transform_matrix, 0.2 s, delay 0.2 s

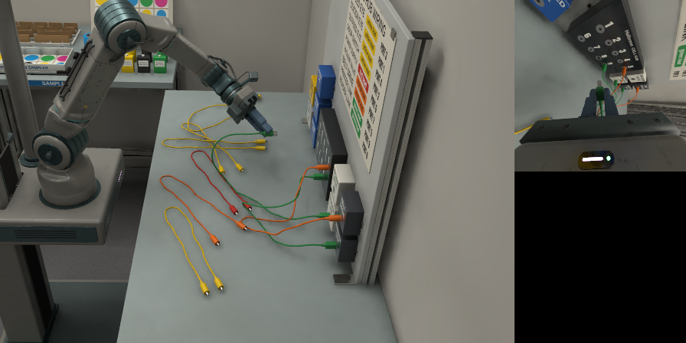R 601 61 145, 67 -55 -50, 24 -48 84, 13. Base. Camera 495 -1257 968, 5 81 -59, 100 -3 4
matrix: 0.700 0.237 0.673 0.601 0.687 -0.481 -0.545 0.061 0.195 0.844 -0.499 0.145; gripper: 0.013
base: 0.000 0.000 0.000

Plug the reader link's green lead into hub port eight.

matrix: 0.791 0.019 0.611 0.671 0.602 -0.201 -0.773 0.004 0.108 0.979 -0.171 0.095; gripper: 0.000
